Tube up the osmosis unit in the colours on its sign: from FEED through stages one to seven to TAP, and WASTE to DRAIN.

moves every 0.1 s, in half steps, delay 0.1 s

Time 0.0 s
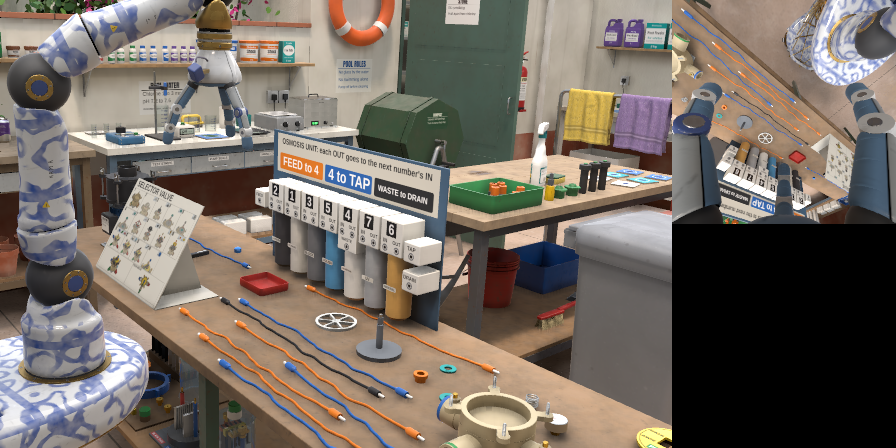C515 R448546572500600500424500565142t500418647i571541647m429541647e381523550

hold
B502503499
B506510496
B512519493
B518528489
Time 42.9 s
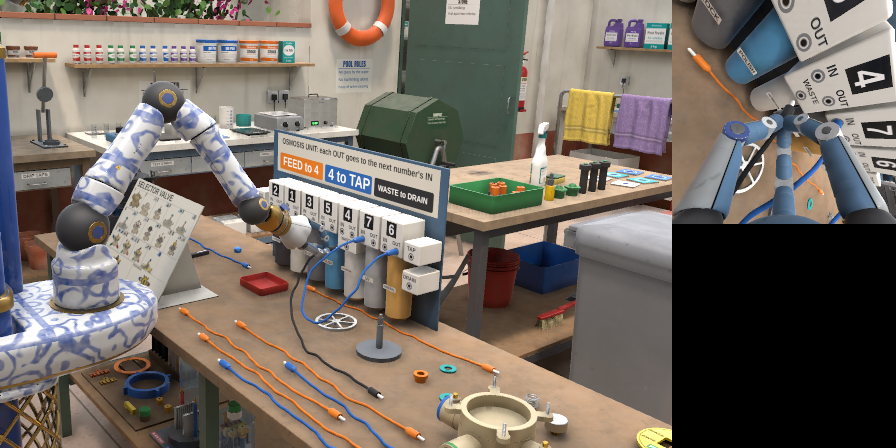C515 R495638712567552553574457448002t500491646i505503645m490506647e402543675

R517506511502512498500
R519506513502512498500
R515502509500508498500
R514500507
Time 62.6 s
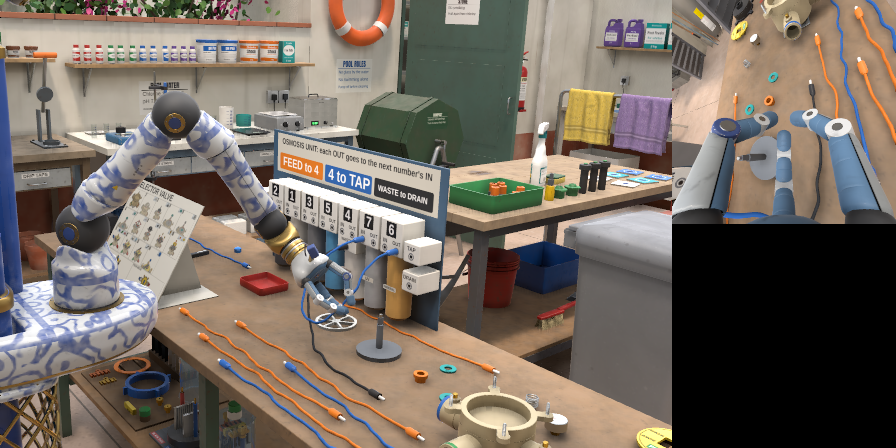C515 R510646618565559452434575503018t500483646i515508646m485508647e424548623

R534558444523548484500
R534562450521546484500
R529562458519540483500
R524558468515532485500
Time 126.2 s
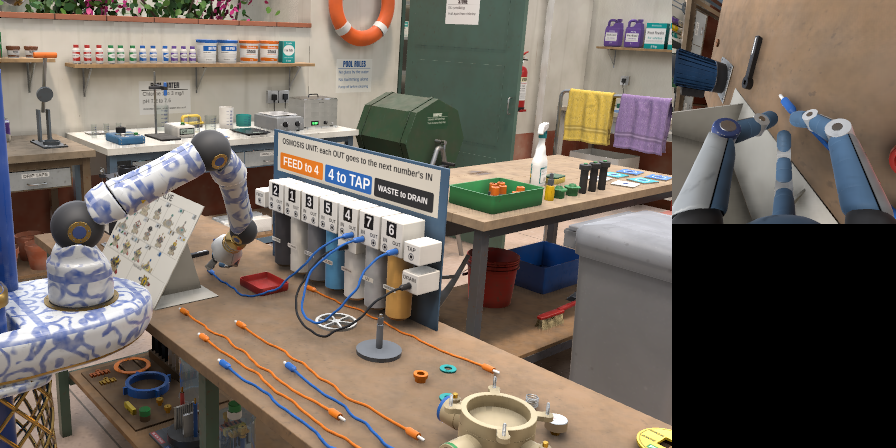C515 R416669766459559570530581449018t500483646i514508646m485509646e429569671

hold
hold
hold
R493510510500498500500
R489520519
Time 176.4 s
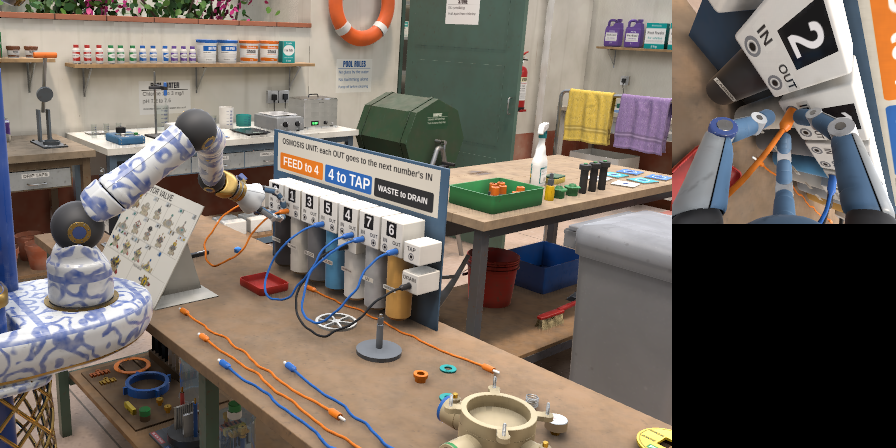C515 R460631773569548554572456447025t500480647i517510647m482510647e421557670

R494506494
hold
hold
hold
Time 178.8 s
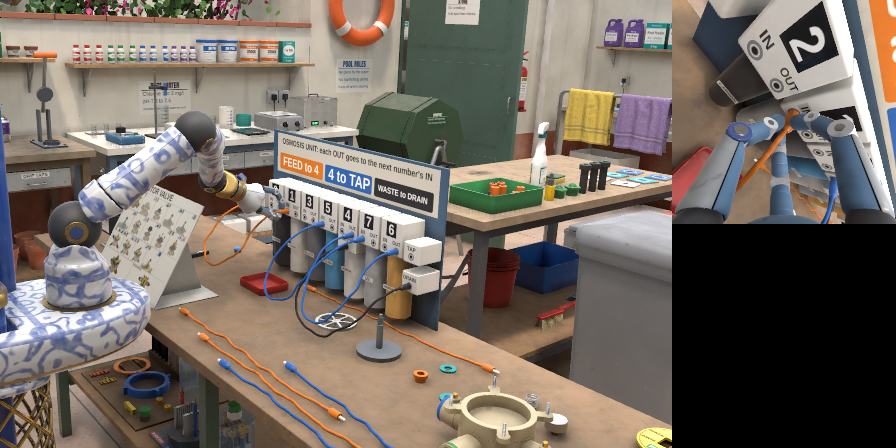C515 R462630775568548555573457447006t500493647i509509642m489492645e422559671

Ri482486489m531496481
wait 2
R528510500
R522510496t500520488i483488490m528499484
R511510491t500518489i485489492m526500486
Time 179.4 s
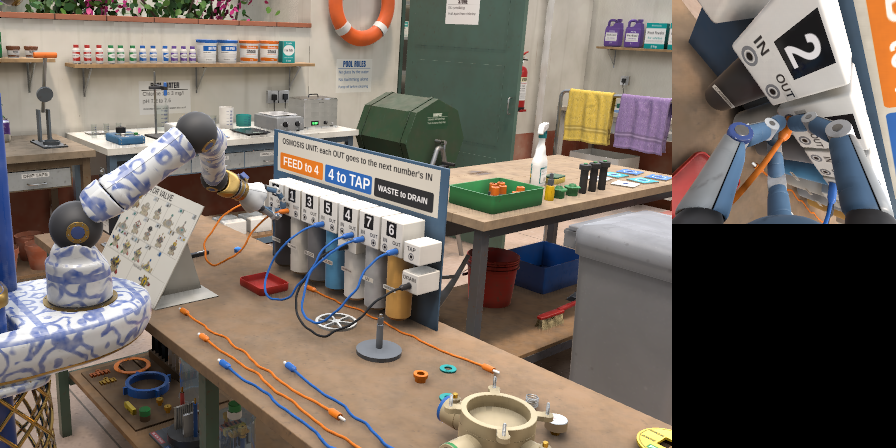C515 R462630776568548555573457447006t500494646i510508642m489491644e422559671

R505508488t500517490i486490492m525500487
R503508486t500516491i487490493m524500488
R503506486i487491493m523500489
R503506484t500515492
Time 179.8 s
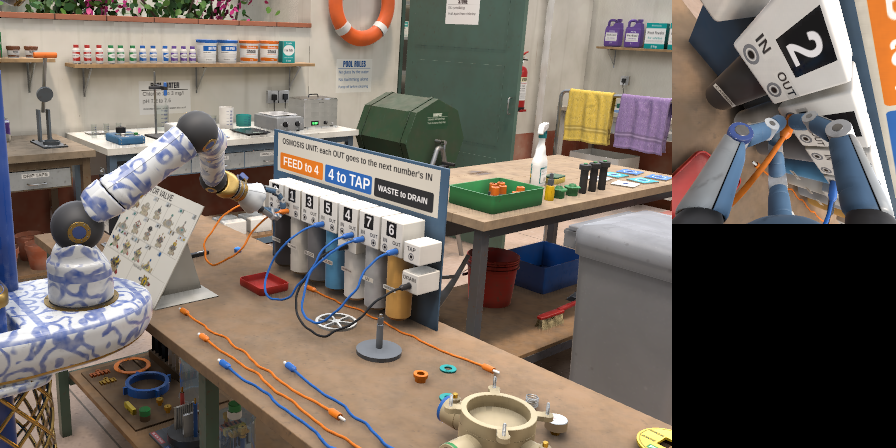C515 R461630775569547555573457447006t500494647i512508644m489493645e422558670

R503506486m522500489
Ri486491492
hold
Ri486491492
Rt500514492
R500498498500500500500
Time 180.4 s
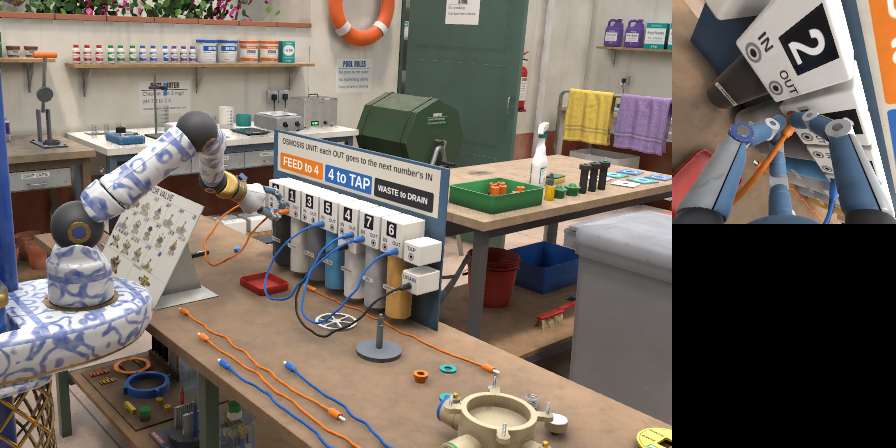C515 R461631775568548555573457447006t500494647i513508645m490494646e421558670

hold
Rm522499489
hold
R500498498500500500500
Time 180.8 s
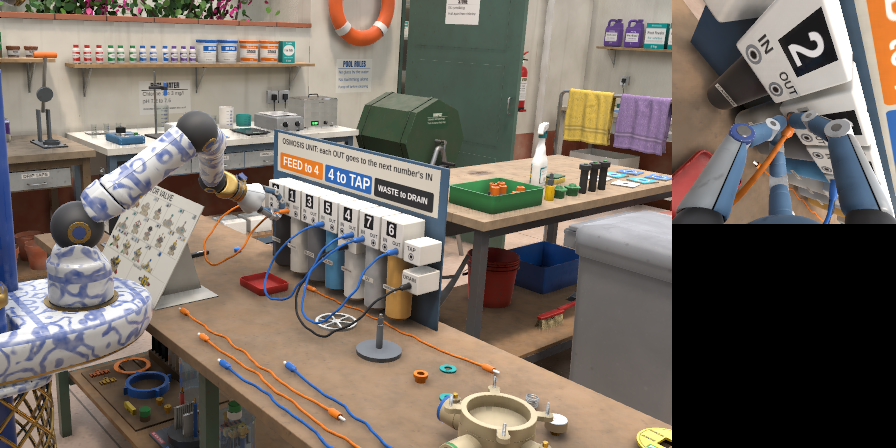C515 R461630775568547556573457447005t500495647i512508645m490494646e421558670

hold
R500500498
hold
hold
R500500500500500500500
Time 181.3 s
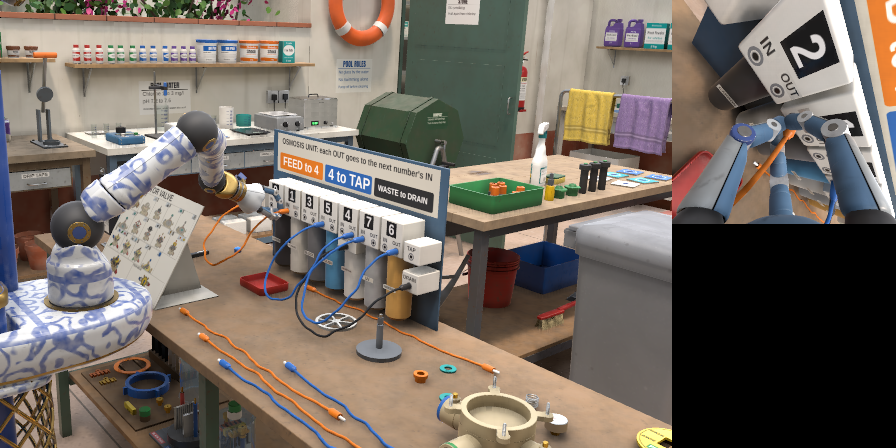C515 R460631775568547556573457447000t500496646i509503643m490496646e421558671

hold
R500498498
Rt500512493
Rm520493489
Rt500508494i493497496m516495491
Rt500497498i500501500m504502496
Rt500486500i506505503m494508500
Rt500485501i508506504m491510501
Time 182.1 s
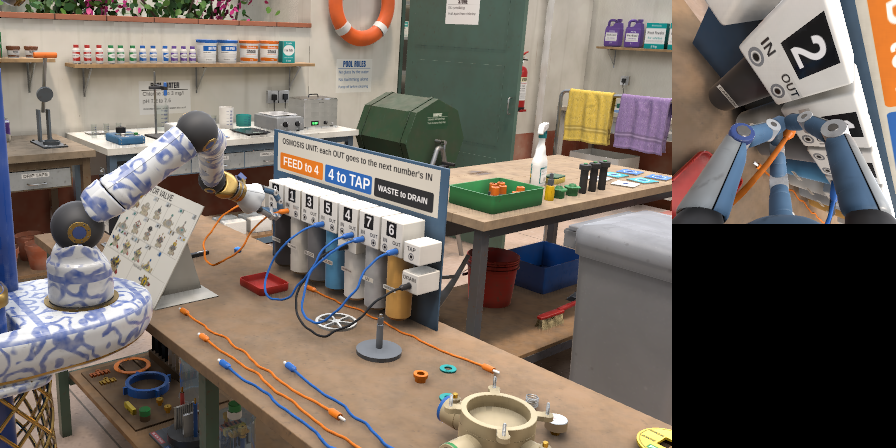C515 R460630776568547556573457447003t500494645i510504643m488495645e421558671

Rm492511502
Rm494509502
Rm498508500
R500500500m502506500
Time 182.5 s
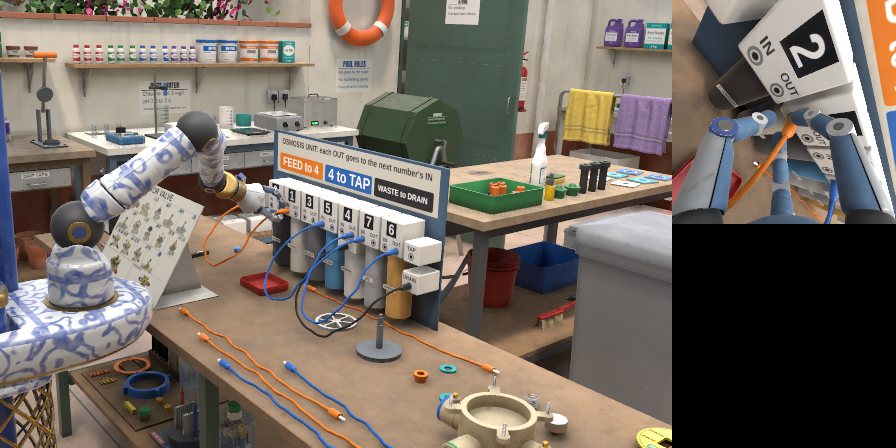C515 R460630775568547556573457447024t500481646i517509647m480507647e421558671

R502502494m503502500
R505504486498502502500t500501500i499500500m501501500
R503504486m502499500
R497502492498502502500t500504499i494497498m505497498
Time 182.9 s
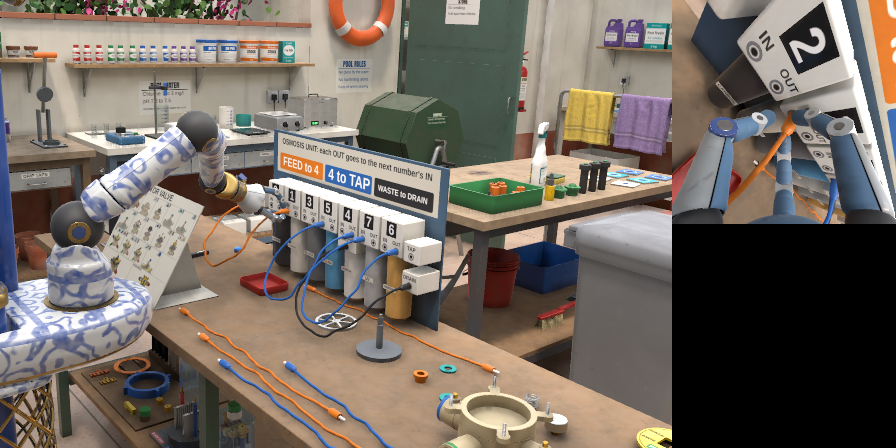C515 R461631774568548555573457447024t500481646i517509647m482511647e421558670

R492496495t500505498i492496496m507496497
R490488493t500505498i491495496m506496497
R489478487500498500500
R485470481498492502500m502499499
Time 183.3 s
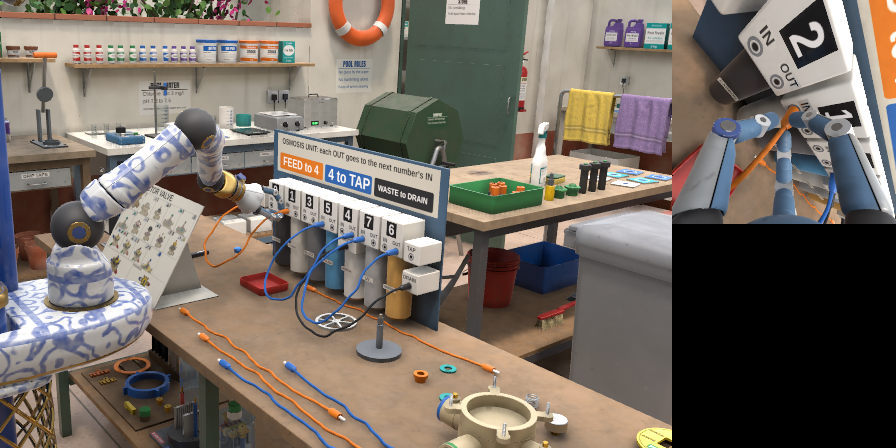C515 R459630772568549554573457447011t500486645i510506644m488507644e420555668

R482466469496484506500t500502499i497498499m503499499
R479468456491474509500t500496502i506504503m497502503
R474476444489464509500e474448416
R469484434487456511500m496502503e467450409
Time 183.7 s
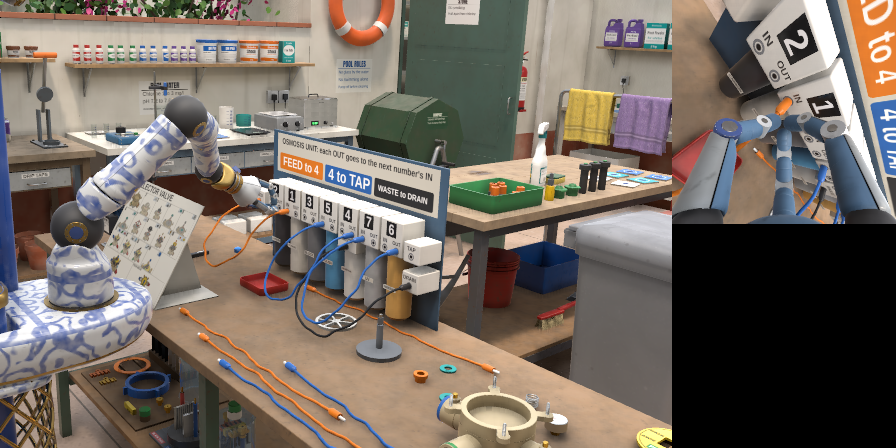C515 R455623765558554561581458460011t500485645i510506645m488507645e415545655

R465494425487452511500
R462502419487450509500
R460510417487450507500
R458518413488450505500
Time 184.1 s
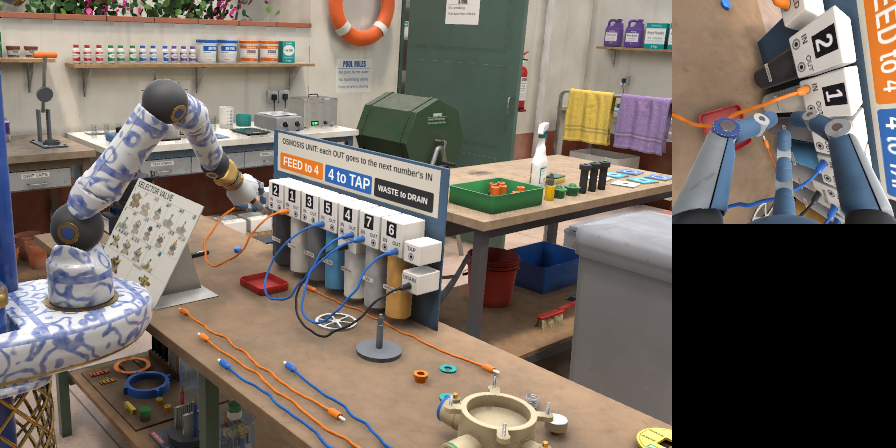C515 R447622749532562572592461493018t500483646i514508646m486508647e407537638

R456526411490450503500
R457532407492450503500
R457540407494450502500
R455546406496452502500
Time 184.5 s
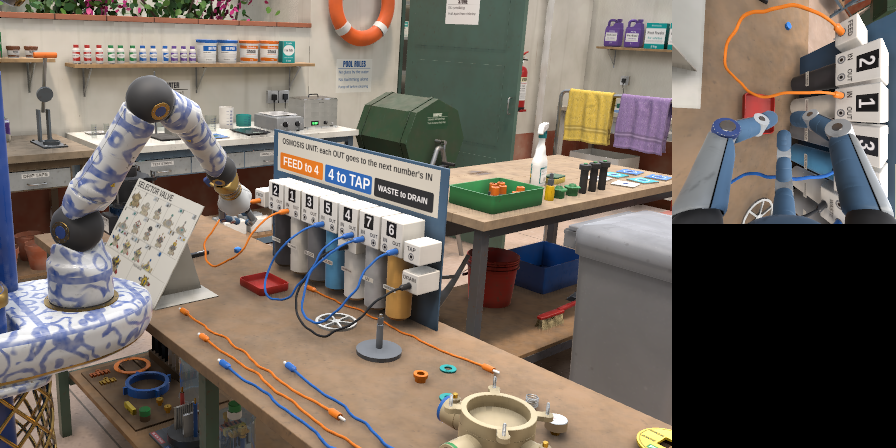C515 R437628730505567574588463528018t500483646i514508646m486508647e406538623

R457554407498452502500
R459560409500454502500
R460566411502456502500
R460572411502456502500
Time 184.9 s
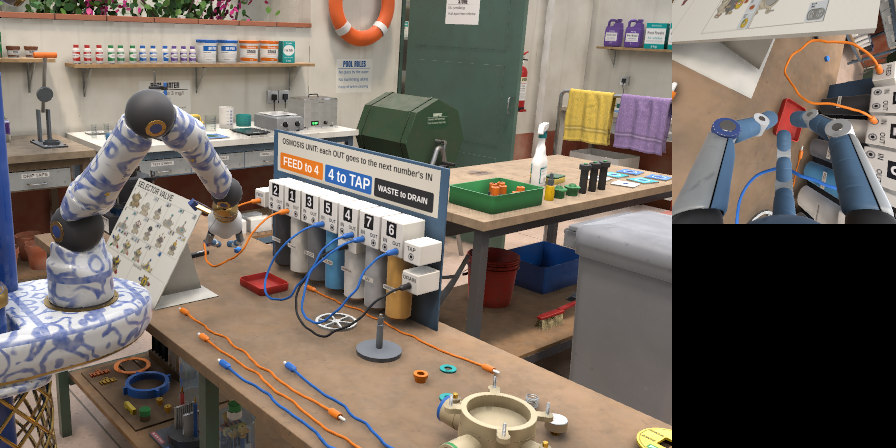C515 R427639711481567571575463555018t500483646i514508646m486508647e411546610

R462580415502458502500
R466584419502462502500
R471582432502466502500
R476576444502472502500
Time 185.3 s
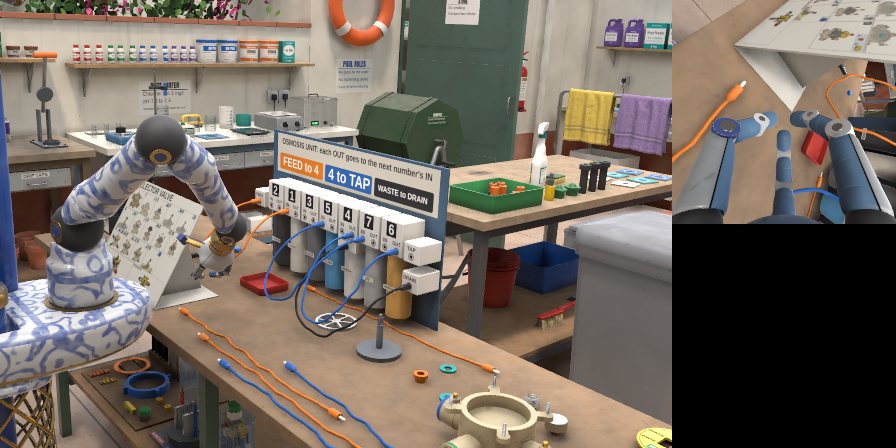C515 R419656694461565565557462573018t500483646i514508646m486508647e419558602

R483564461500480502500
R490548475498488502500
R493528489498494500500
R498512496
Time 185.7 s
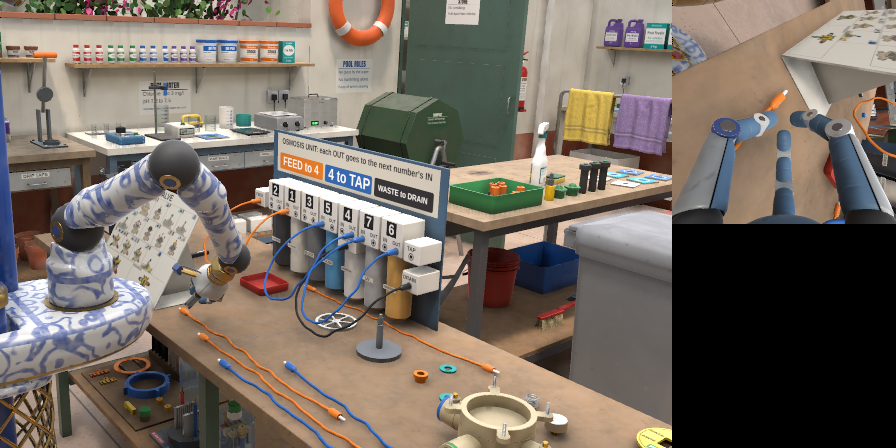C515 R416668686452563560548461579018t500483646i514508646m485508647e424566600

hold
R500500500
hold
hold
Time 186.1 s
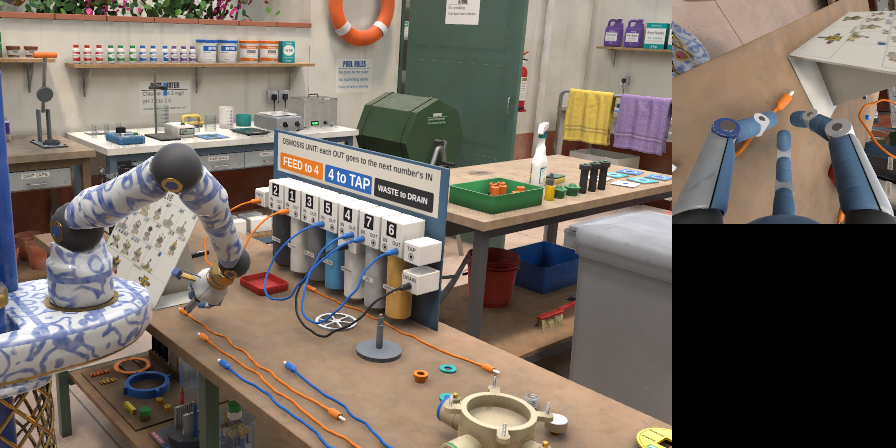C515 R415669686452564560547462579018t500483646i514508646m486508647e425566600

R493508508
R485520517
R480526523
R478528522
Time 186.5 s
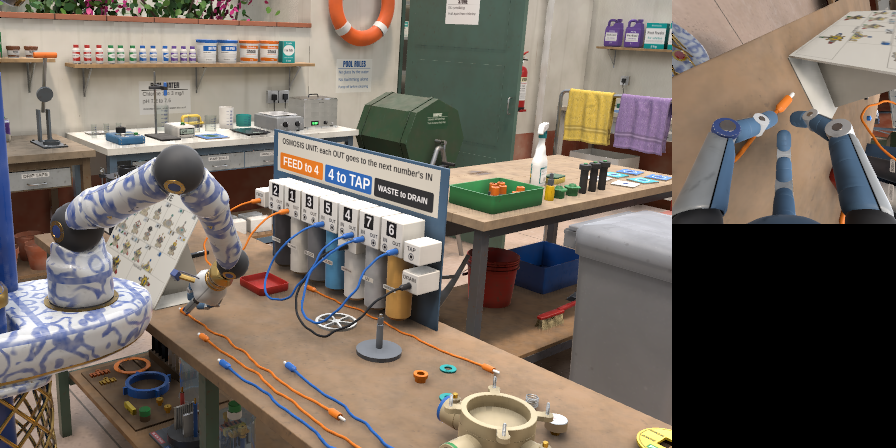C515 R413672688452564560547462579018t500483646i514508646m486508647e427569602

R483524519
R489522511
R496518506
R498516504t500502500i498499500m503499500
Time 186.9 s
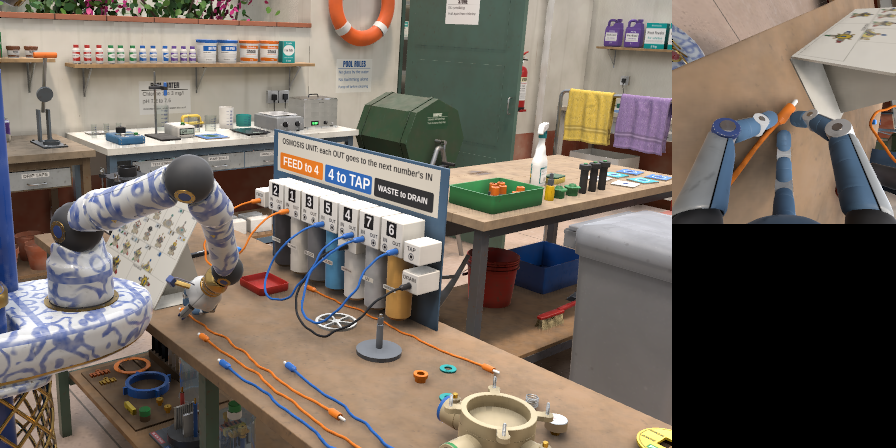C515 R410677691452564560547462579018t500483646i514508646m486508647e431573604

R500512502t500504501i496498501m505497500
R502512502t500502501i496498500
R502510502t500501502i496497500m503496500
Rt500501502i499499500m499498500
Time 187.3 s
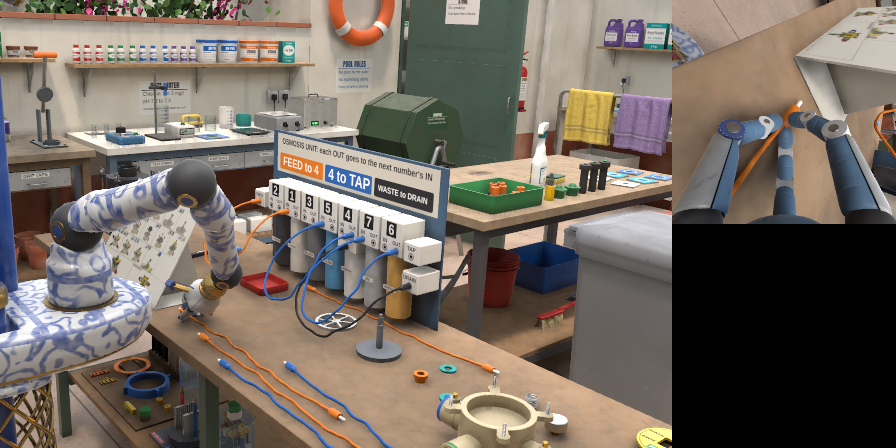C515 R410678691451564560547462579008t500490645i512507647m491508647e431574604

Rt500501502
Rt500498501i497498498m501496499
Rt500501499i492495496m506493497
R502506504t500502499i490494495m508492496
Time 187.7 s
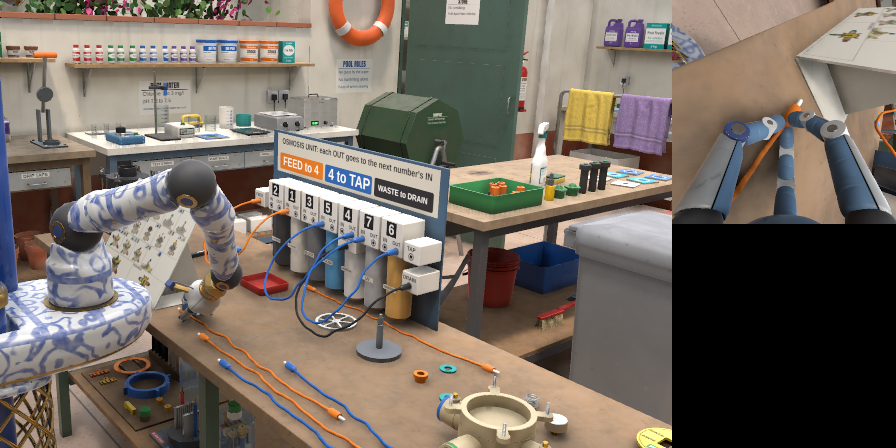C515 R410678691451564560547462579007t500492645i512507647m491509647e431574604

R502490504t500503499m507492496
R502470504
R500448502
R500434498
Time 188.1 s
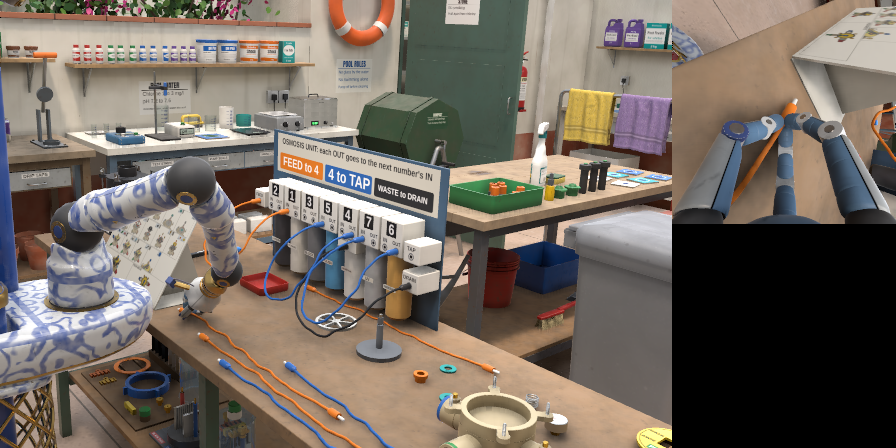C515 R410674692452564560547462579002t500491646i506503645m492507647e428569604

R500430500
R500432500
R500444500t500499500i502501501m501497499
R498460500t500502499i498499499m505495497
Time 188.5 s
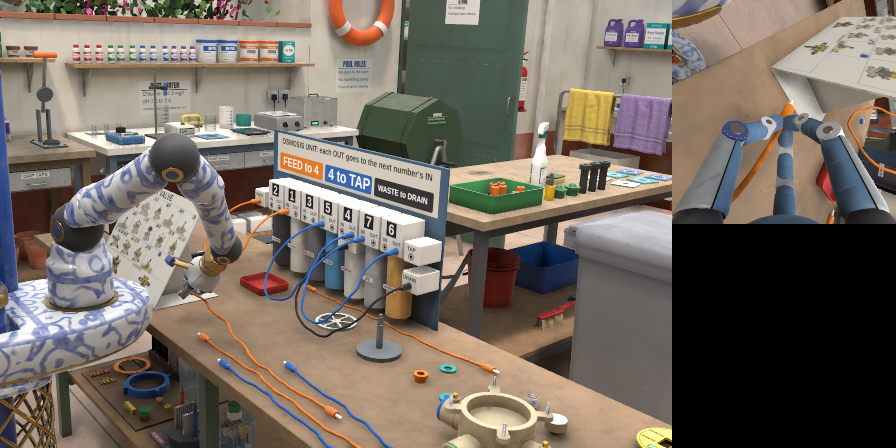C515 R410660692452565560547462579002t500491646i506503645m492507647e420558603

R500478500t500504498i496498498m508493495
Rt500505498
hold
hold
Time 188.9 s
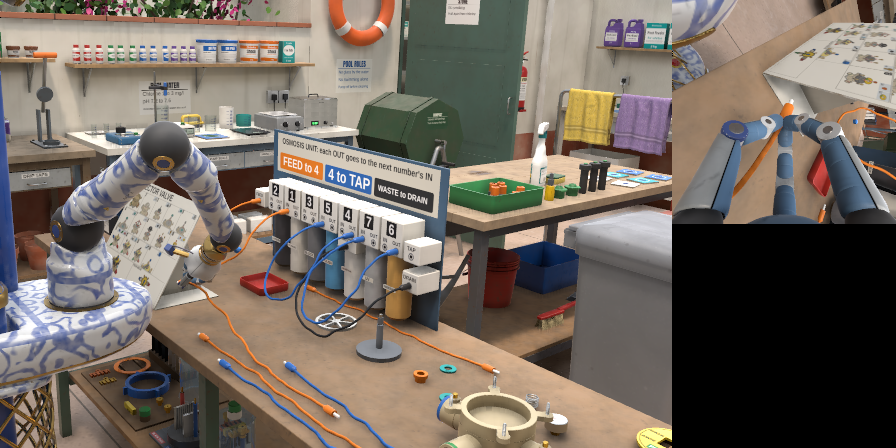C515 R410656692452564560547462579002t500491646i506503645m492506647e418556603

hold
hold
R505484510500504500500
R512466521500508500500
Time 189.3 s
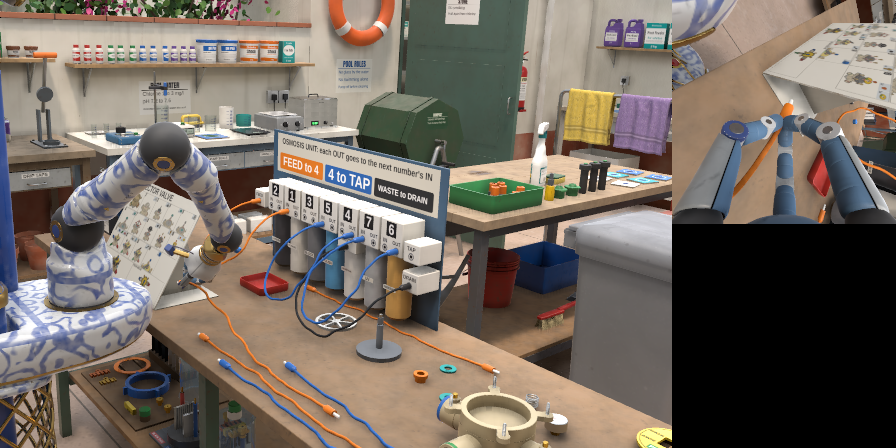C515 R411655692452564560548462579002t500491646i506503645m492506647e418556603

R526452530500516500500
R539442539498524500500
R550434554498532498500i496498498
R559428567500540498500
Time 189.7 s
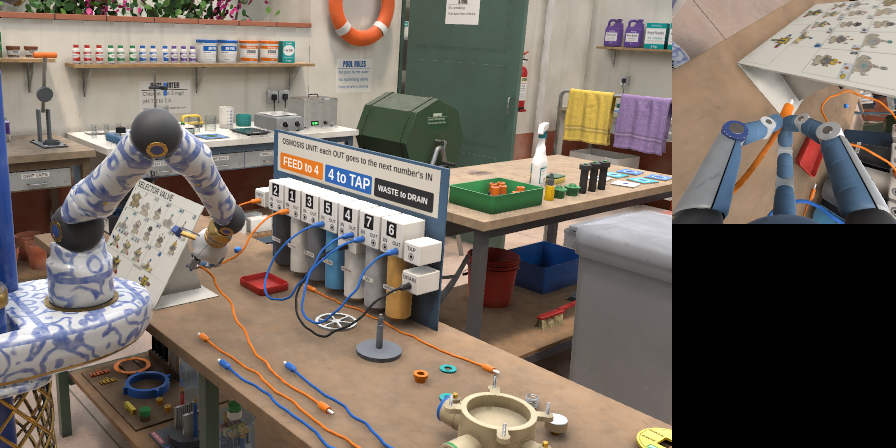C515 R419643701463566566560463571002t500491646i506503645m492507647e412548607

R561426573500544500500
R561428577502548500500
R556434582502550498500
R552438586504552498500
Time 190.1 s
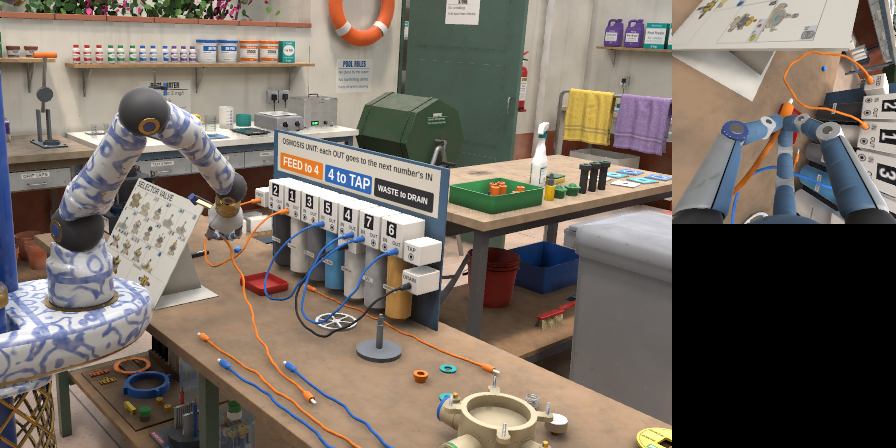C515 R432628718487566574580463547002t500491646i506503645m492507647e405539615

R546444590506552500500
R539452593506554500500
R533462597506554498500
R525472600508554497500
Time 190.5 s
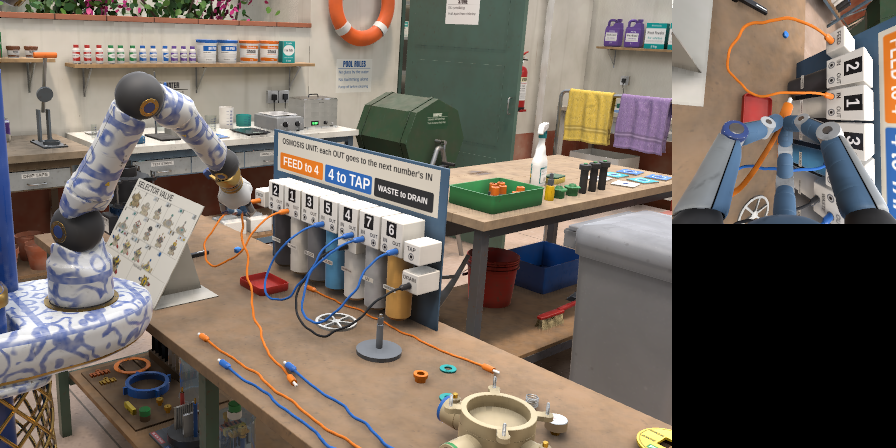C515 R441618737516564575592462513002t500491646i506503645m492507647e400533629

R517482600510554495500e518504576
R507490599511554493500e532518583
R497504598509552493500e545534594
R491516598509550493500
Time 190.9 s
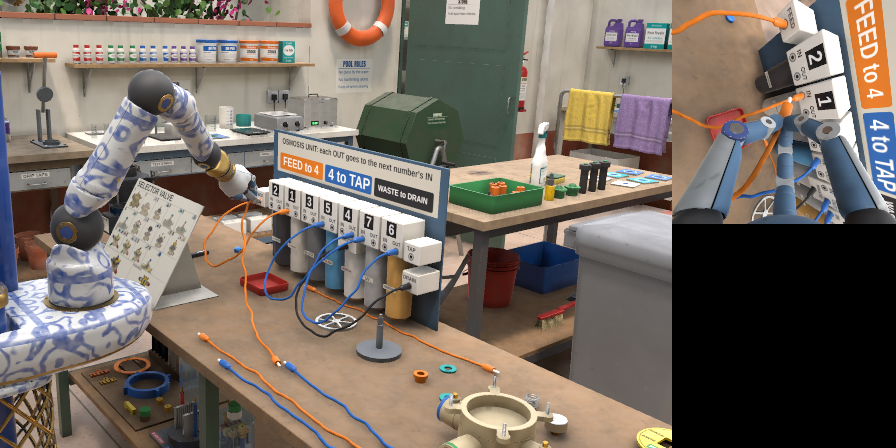C515 R444616758545558568588460476001t500491646i505503645m492507647e406536647

R483528593509546493500
R475536588509542491500
R472542576507536490500
R473544564505528492500
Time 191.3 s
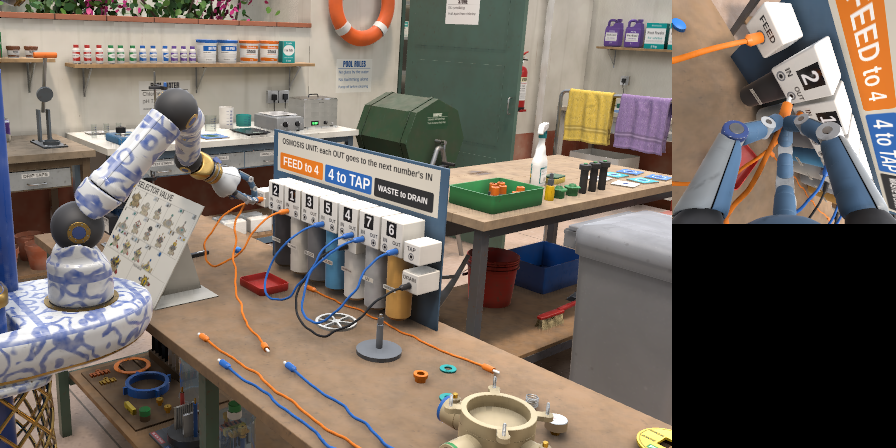C515 R440622776566552554575458449001t500491646i505503645m492507647e411549672

R481540547502520494500
R488532531502512496500
R495518516502506496500
R498506506500502498500i497498499m506494496
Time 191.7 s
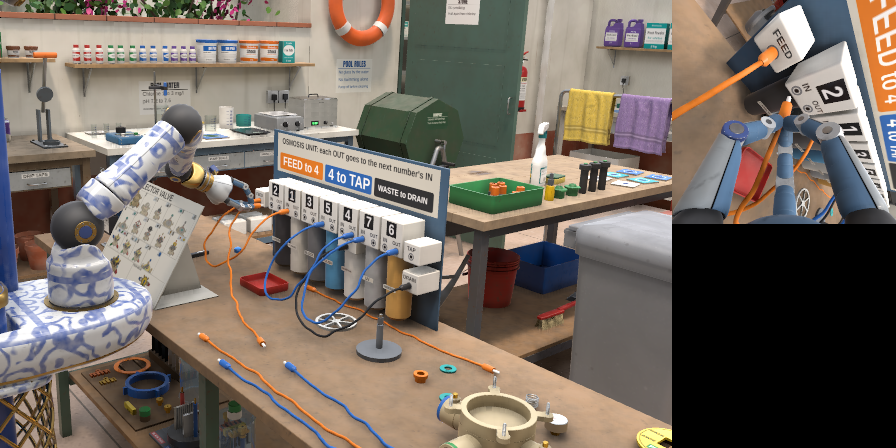C515 R438628783573549548568457441001t500491646i505503645m492507647e410557685

R500500500t500503499i498499499m505495497
hold
hold
Rt500499500i503502501m502497499
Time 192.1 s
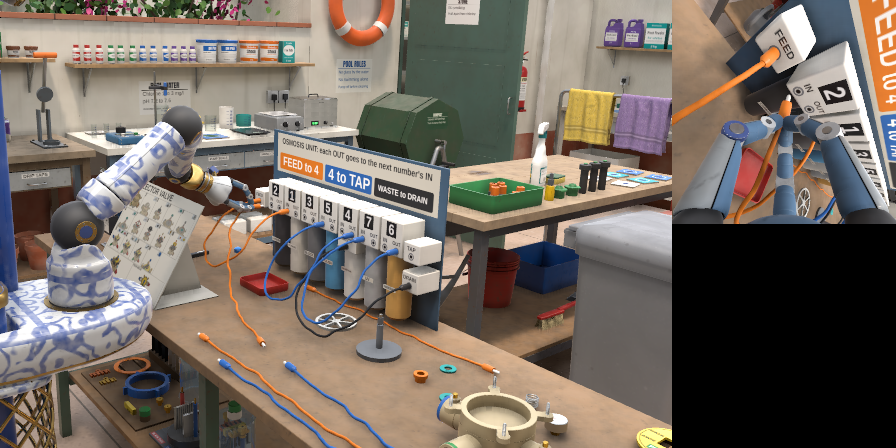C515 R438628783573549547567456441002t500490646i505503645m492507648e410557685

Rm505495499
hold
Ri502501501m507495498
Ri500499500m505497497
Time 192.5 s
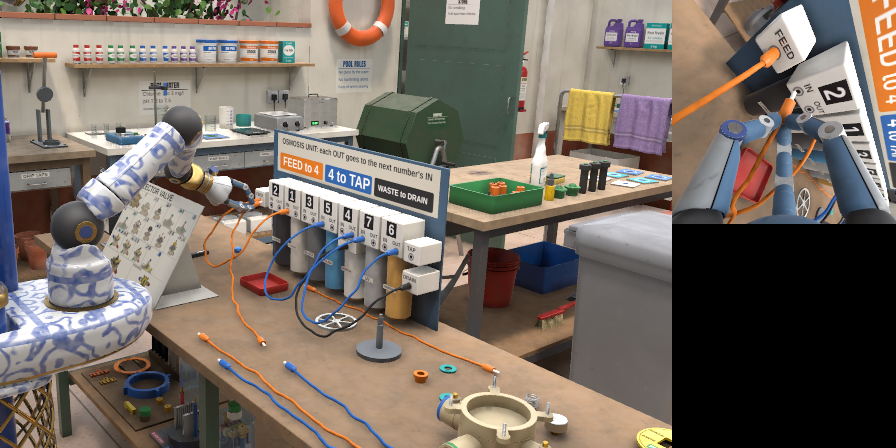C515 R438628783573549547567456441005t500488647i509505646m492505649e410557685

Rt500505498i496497498m509495495
hold
Rm508495495
Rt500505498
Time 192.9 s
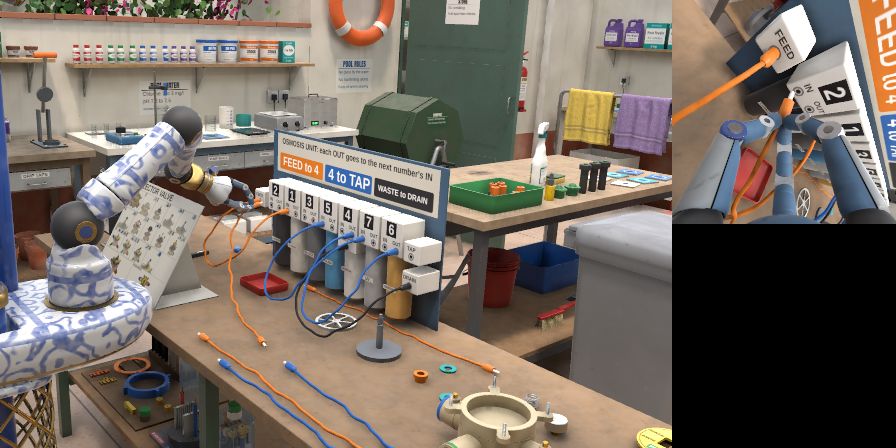C515 R438628783573549547567456441003t500488647i507504645m493505648e410557685

R502500502500502500500
R508500505500510498500
R511502509500516496500
R513502509500518496500e496526530
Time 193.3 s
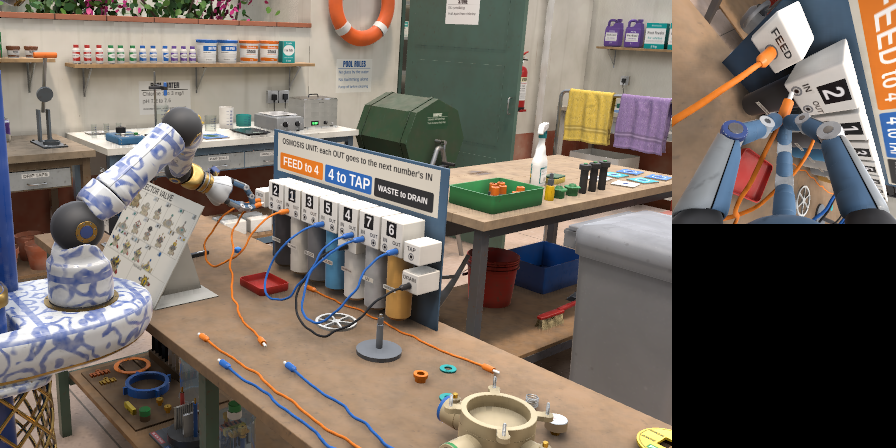C515 R439629784577548543563455437003t500489647i507504645m493505648e409559688

R513500509500516496500i497499498
R513500509m508494495
R509500509t500505498
R510498507i497498499m509494495
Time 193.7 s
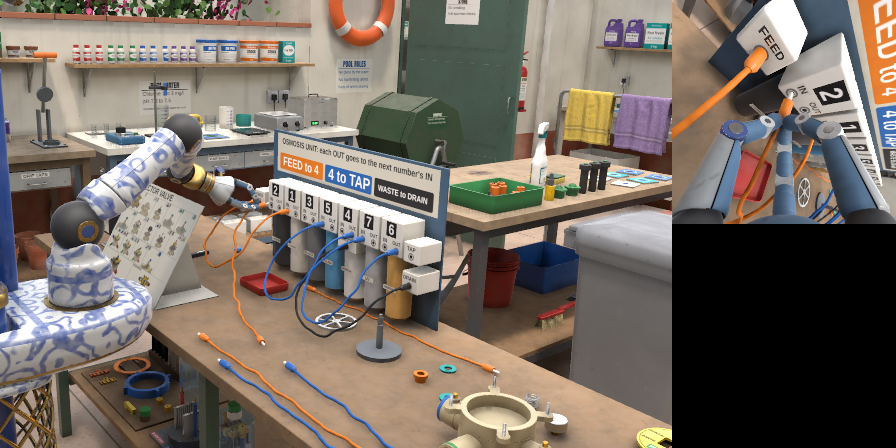C515 R442629786580546537558454432002t500489647i506503645m493505648e409563692

R510498507
R510498507t500505497i496498498
R513498509t500506497i495498498m510493494
R517498509
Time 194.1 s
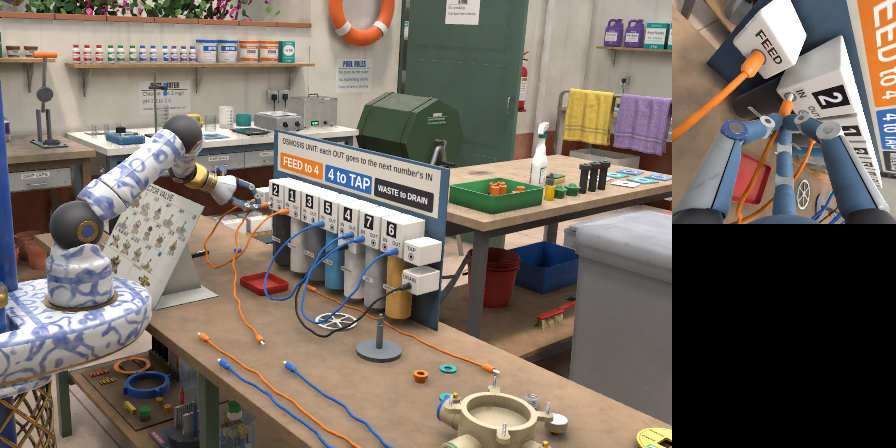C515 R443629787580547537558454432002t500489646i506503645m492505648e409564692

R521498512
R523498512m512493493
R519500511t500507497i496498497m513491492
R514500507500500500500t500507497i494497496m512493493
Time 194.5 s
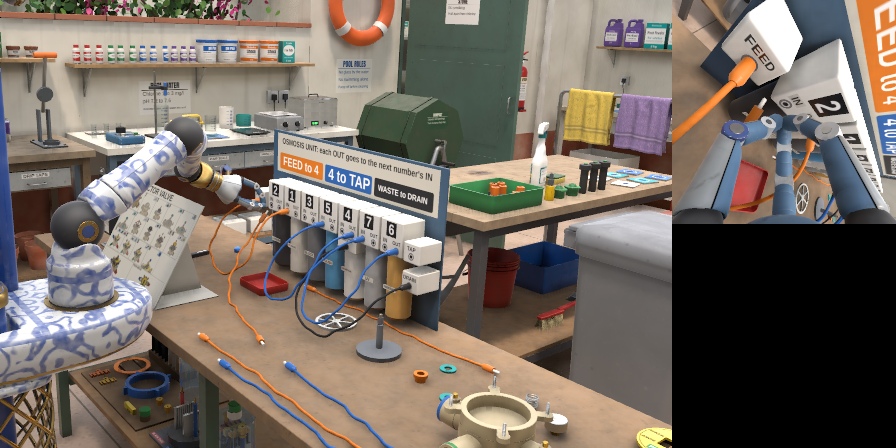C515 R447629789580547537558454432000t500491646i506502645m494503647e409565693

R514498507t500499501i502502502m502499499
R510498505t500503501i499501502
R504500502t500504500i498500502
Ri498500500
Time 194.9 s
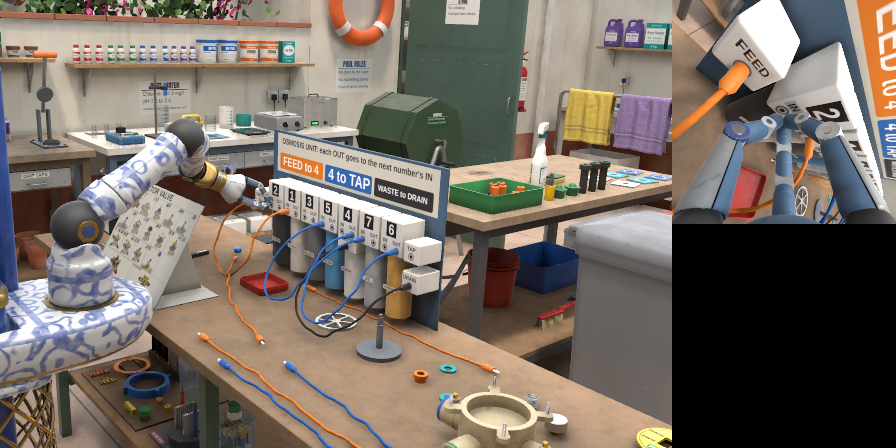C515 R449628790580547537558454432000t500492647i507504647m494504648e410566693

Rt500505497i494497497m508495496
hold
Rt500504498
Rm507496496
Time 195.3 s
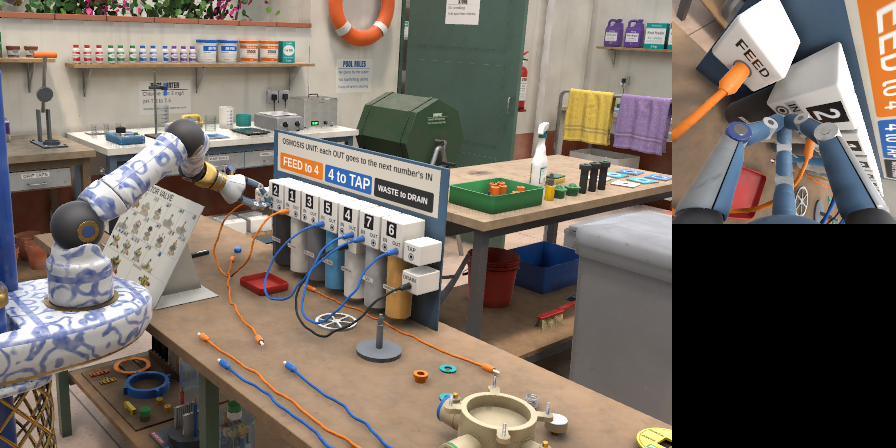C515 R449628790580547537558454432000t500492647i507504647m494503648e410566693

hold
R496494498t500503499i497499498m505497497
R492488493t500497499i502502499m498501498
R493478485500502500500t500492499i507504499m492504498
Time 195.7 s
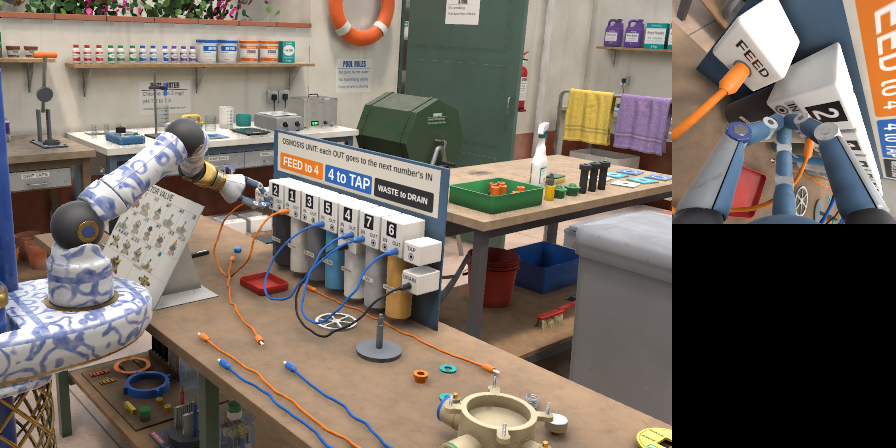C515 R448627790580546537558454432000t500491647i507504647m494504647e409565693

R494468475500506502500t500492500i507505500m492505499
R497462458498514506500t500494500
R499458438497522508500
R500460418497530510500
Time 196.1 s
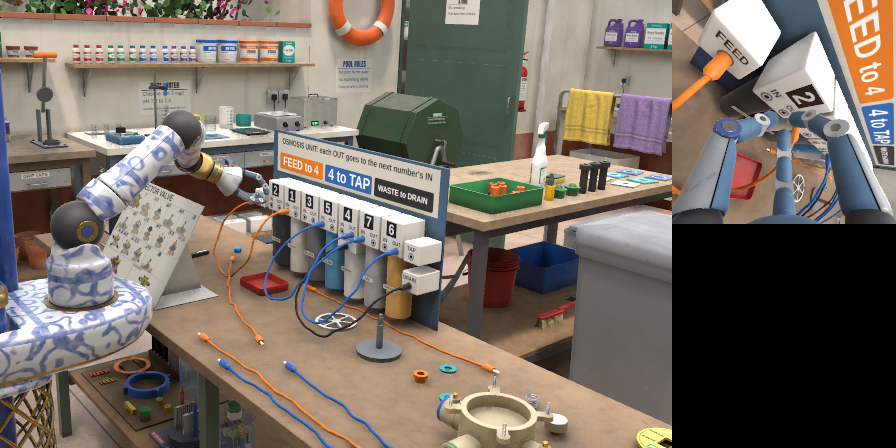C515 R447620781582549530553456428017t500483646i514508647m486508646e408558688

R503464400497538510500m499500500
R502470388497542512500
R501478384497542512500e497464456
R499484382499542512500e499468456
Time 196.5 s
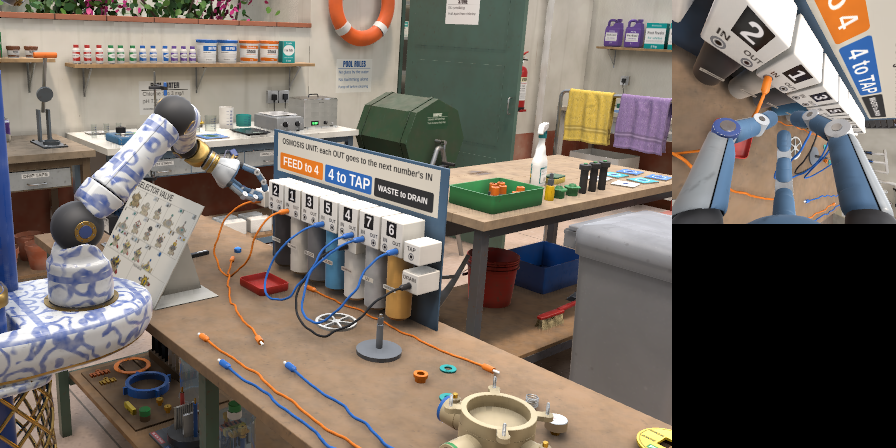C515 R448614758583556507535458416018t500483646i514509647m485508646e407549678

R499492382499544512500
R499498382499544510500
R497502383501544510500
R497508383501546510500
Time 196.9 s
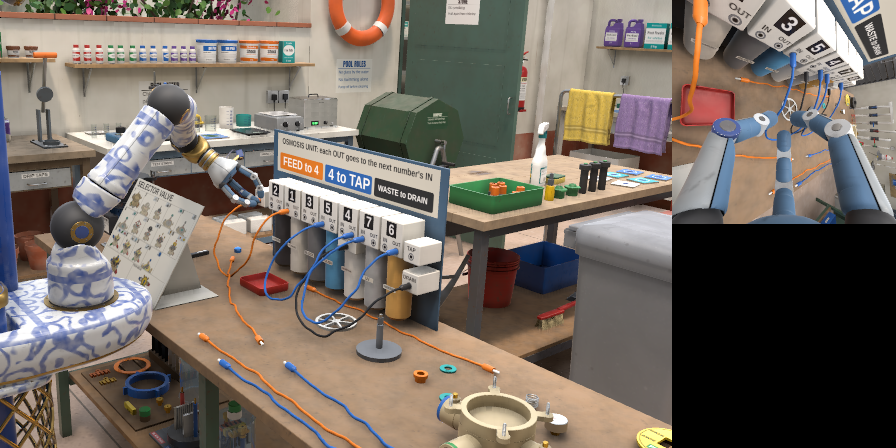C515 R447613732577562483512461409018t500483646i514509647m485508646e405542668

R497514383501546508500
R499522384502546506500e501486460
R498528386502546506500
R500536388502546504500
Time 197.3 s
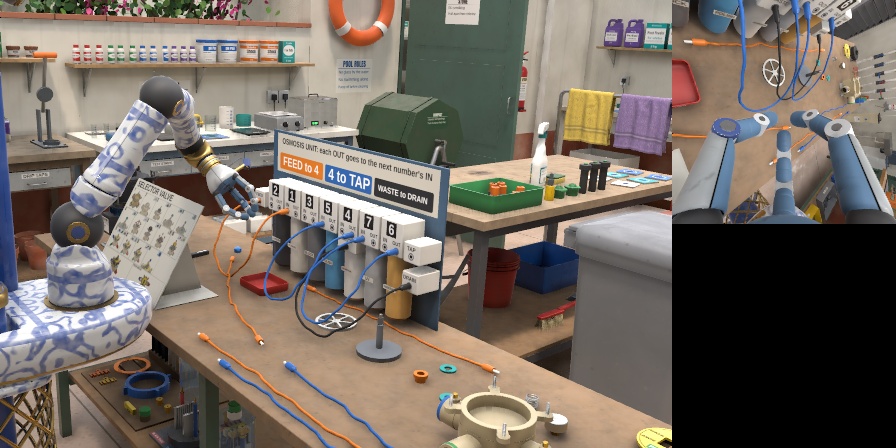C515 R446618708565566461484462409018t500483646i514509647m485508646e404538660

R502544392502548504500
R506554398502548502500
R509566404500546502500
R514580417498542500500e552536496
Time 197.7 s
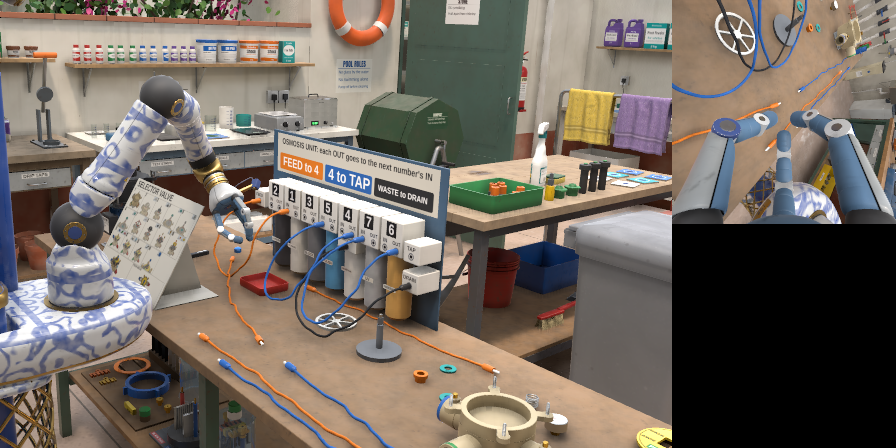C515 R447629685548567443455463419018t500483646i514509647m485508646e407539655

R521594429498538498500e568552505
R526606446496530498500e571566513
R527612462496520498500e569574521
R526606476498510498500e559572520
